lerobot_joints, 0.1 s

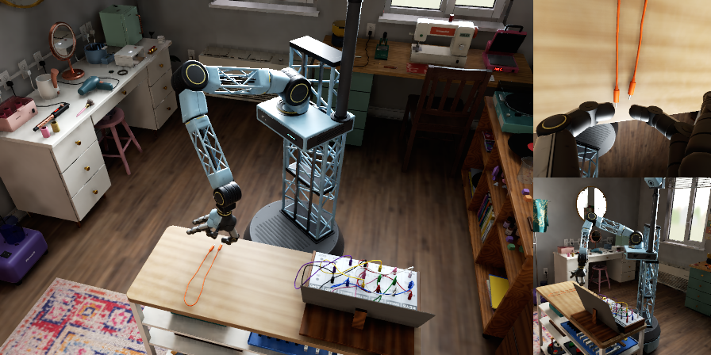R joints 9 68 44 112 90 -51 -30, 617 211 61, 12 -17 -98, 57 -79 21, 20, tips 0 -23 158, 30 125 157, 0 21 160, -30 125 157. Torso joints 618. Base. Camera 1189 1318 1410, -46 -62 -63, -80 60 0
{"j1.pos": 9.4, "j2.pos": 67.9, "j3.pos": 44.0, "j4.pos": 111.7, "j5.pos": 89.7, "j6.pos": -50.6, "j7.pos": -30.5, "grip.pos": 13, "thumb_x.pos": 0.0, "thumb_y.pos": -23.1, "thumb_z.pos": 158.3, "index_x.pos": 30.3, "index_y.pos": 124.8, "index_z.pos": 156.8, "middle_x.pos": 0.0, "middle_y.pos": 20.7, "middle_z.pos": 160.0, "ring_x.pos": -30.3, "ring_y.pos": 124.8, "ring_z.pos": 156.8, "t1.pos": 617.5, "forward.pos": 0.0, "left.pos": 0.0, "turn_left.pos": 0.0}

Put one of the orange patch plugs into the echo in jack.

{"j1.pos": 8.5, "j2.pos": 69.8, "j3.pos": 42.5, "j4.pos": 110.7, "j5.pos": 87.6, "j6.pos": -49.7, "j7.pos": -29.4, "grip.pos": 13, "thumb_x.pos": 0.0, "thumb_y.pos": -22.9, "thumb_z.pos": 158.3, "index_x.pos": 30.3, "index_y.pos": 125.0, "index_z.pos": 156.6, "middle_x.pos": 0.0, "middle_y.pos": 20.8, "middle_z.pos": 159.9, "ring_x.pos": -30.3, "ring_y.pos": 125.1, "ring_z.pos": 156.5, "t1.pos": 617.5, "forward.pos": 0.0, "left.pos": 0.0, "turn_left.pos": 0.0}
